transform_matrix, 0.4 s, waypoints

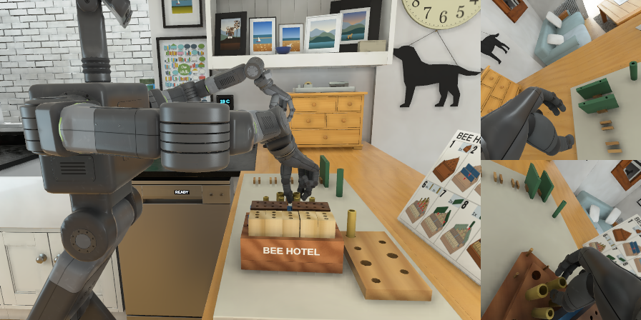R 485 4 117, 1 0 -100, 73 68 0, 24, tips 15 26 125, 22 66 125, 4 66 125, -10 40 66, -21 39 60. L 470 498 265, 0 0 -100, -94 -34 0, 44, tips 15 -17 125, 24 -76 126, 6 -76 125, -10 -40 67, -21 -39 60. Base. Camera 408 -805 404, -8 97 -23, 100 7 -2
right matrix: -0.680 0.733 0.005 0.485 0.733 0.680 -0.004 0.004 -0.007 0.001 -1.000 0.117; gripper: 0.024; thumb: 0.015 0.026 0.125; index: 0.022 0.066 0.125; middle: 0.004 0.066 0.125; ring: -0.010 0.040 0.066; little: -0.021 0.039 0.060
left matrix: 0.337 -0.942 0.005 0.470 -0.942 -0.337 -0.001 0.498 0.003 -0.004 -1.000 0.265; gripper: 0.044; thumb: 0.015 -0.017 0.125; index: 0.024 -0.076 0.126; middle: 0.006 -0.076 0.125; ring: -0.010 -0.040 0.067; little: -0.021 -0.039 0.060
base: 0.000 0.000 0.000

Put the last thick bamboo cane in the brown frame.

right matrix: -0.680 0.733 0.006 0.485 0.733 0.680 -0.004 0.004 -0.007 0.002 -1.000 0.147; gripper: 0.029; thumb: 0.015 0.025 0.124; index: 0.024 0.068 0.125; middle: 0.006 0.069 0.125; ring: -0.009 0.040 0.066; little: -0.022 0.039 0.060
left matrix: 0.337 -0.942 0.005 0.470 -0.942 -0.337 -0.001 0.498 0.003 -0.005 -1.000 0.265; index: 0.023 -0.076 0.126; middle: 0.006 -0.077 0.126; little: -0.022 -0.039 0.060
